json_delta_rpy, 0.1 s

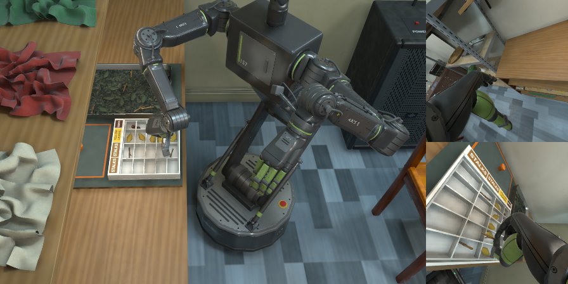R 429 -110 74, -45 -15 -88, 50 -86 -11, 0, tips 18 37 106, 20 53 108, 6 44 67, -10 41 60, -22 41 54. L 463 376 384, 0 0 -100, -100 0 0, 96, tips 15 12 123, 21 -106 124, 4 -106 125, -13 -107 122, -28 -104 102. Base. Camera 1019 697 1231, -47 -44 -77, -72 69 5

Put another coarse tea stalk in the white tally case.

{"right": {"position": {"x": 6.0, "y": 20.2, "z": -0.3}, "rotation": {"roll": -0.5, "pitch": 1.1, "yaw": 3.0}}}
